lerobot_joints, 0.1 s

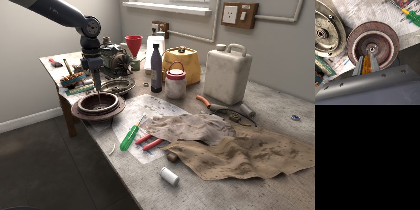R joints -5 50 72 0 58 -167, 588 47 127, 0 -1 -100, -13 -99 0, 19. Torso joints 505. Base. Camera 356 -702 461, 50 71 -49, 82 -57 0
{"j1.pos": -5.2, "j2.pos": 50.3, "j3.pos": 72.0, "j4.pos": -0.3, "j5.pos": 57.6, "j6.pos": -167.0, "grip.pos": 17, "t1.pos": 505.0, "forward.pos": 0.0, "left.pos": 0.0, "turn_left.pos": 0.0}

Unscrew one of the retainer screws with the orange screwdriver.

{"j1.pos": -5.0, "j2.pos": 50.0, "j3.pos": 72.1, "j4.pos": 0.3, "j5.pos": 57.9, "j6.pos": -160.5, "grip.pos": 0, "t1.pos": 504.8, "forward.pos": 0.0, "left.pos": 0.0, "turn_left.pos": 0.0}
